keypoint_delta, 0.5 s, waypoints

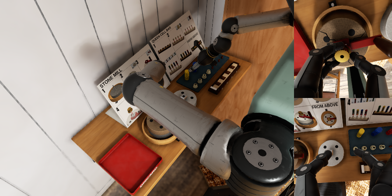R 152 799 908, -43 82 38, 66 0 75, 49, tips 0 -34 145, 23 103 129, 0 32 147, -23 103 129. L -52 906 688, 0 100 0, 88 0 48, 32, tips 0 24 145, 23 -7 146, 0 -26 147, -23 -14 147. Base. Camera 1038, -10 74 66, 99 13 0

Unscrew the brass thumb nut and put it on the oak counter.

R500500500497500496503500503t500500500i500500500m500500500r500500500 L499500500452500507546500496t500479492i500509495m500514496r500513495 B500500500
